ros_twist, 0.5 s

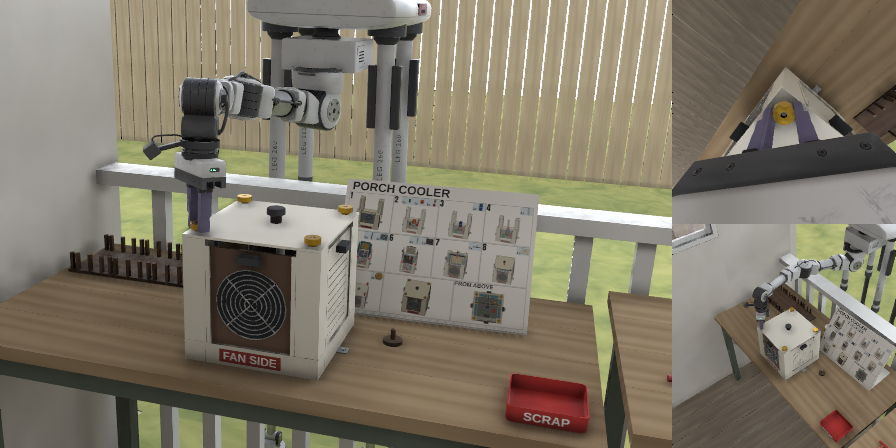R 952 2 261, 5 -1 -100, -62 -79 -2, 27. Base. Camera 2144 581 658, -92 -25 -29, -27 96 3

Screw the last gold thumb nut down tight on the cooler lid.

twist: {linear: {x: -0.001, y: 0.000, z: -0.001}, angular: {x: 0.11, y: 0.00, z: -1.95}}
gripper: {position: 0.023}
cmd_vel: {linear: {x: 0.000, y: 0.000}, angular: {z: 0.000}}
